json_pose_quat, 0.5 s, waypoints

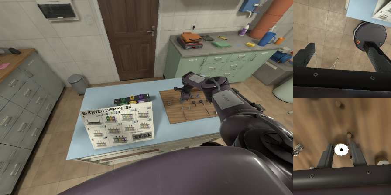R 541 -492 22, 0 -1 -100, 93 -38 0, 34. L 325 484 457, 0 0 -100, 0 -100 0, 110. Base. Head -17 52. Camera 127 -22 752, 59 -18 -79, -30 -95 0
{"right": {"position": [0.541, -0.492, 0.022], "rotation": [0.001, 0.830, 0.558, -0.003], "gripper": 0.034}, "left": {"position": [0.325, 0.484, 0.457], "rotation": [0.000, 1.000, 0.000, -0.001], "gripper": 0.110}, "base": [0.000, 0.000, 0.000], "head": [-0.304, 0.906]}

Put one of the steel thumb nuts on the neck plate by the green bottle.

{"right": {"position": [0.541, -0.491, 0.022], "gripper": 0.000}, "left": {"position": [0.326, 0.484, 0.457]}, "head": [-0.301, 0.906]}
